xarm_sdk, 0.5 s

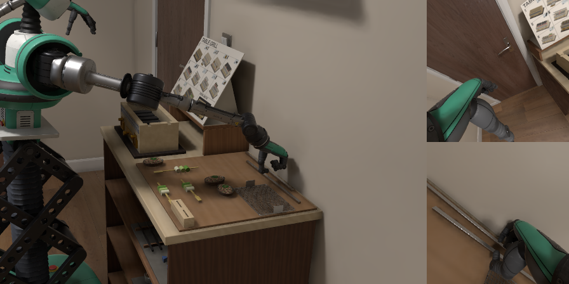R 650 -543 859, 5 0 -100, 99 -9 5, 10, tips 17 29 107, 18 65 108, 6 43 74, -10 40 66, -21 39 60. L 364 498 1189, 0 0 -100, -100 0 0, 96, tips 15 12 123, 21 -106 124, 4 -106 125, -13 -107 122, -28 -104 102. Base. Camera -364 -1726 1525, 51 79 -34, 84 -53 5
right.set_servo_cartesian([649.6, -543.0, 859.0, 176.9, -0.5, 85.0])
right.set_gripper_position(87)
right.move_thumb(17.2, 29.1, 106.6)
right.move_index(17.5, 64.5, 107.8)
right.move_middle(6.4, 43.4, 74.5)
right.move_ring(-9.7, 40.0, 66.2)
right.move_little(-21.2, 38.8, 59.7)
left.set_servo_cartesian([363.6, 497.5, 1188.5, -180.0, -0.1, -90.0])
left.set_gripper_position(850)
left.move_thumb(15.1, 12.0, 123.1)
left.move_index(21.1, -105.7, 124.2)
left.move_middle(4.0, -106.2, 125.3)
left.move_ring(-12.5, -106.9, 121.5)
left.move_little(-28.1, -104.4, 102.2)
base.move(0.0, 0.0, 0.0)

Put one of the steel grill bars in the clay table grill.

right.set_servo_cartesian([643.2, -542.8, 828.3, 176.8, -0.7, 85.0])
right.move_thumb(17.3, 29.0, 106.7)
right.move_index(16.9, 64.3, 108.0)
right.move_middle(6.4, 43.4, 74.6)
right.move_ring(-9.8, 40.0, 66.2)
right.move_little(-20.8, 38.6, 59.2)
left.set_servo_cartesian([363.9, 497.4, 1188.6, -180.1, -0.1, -90.0])
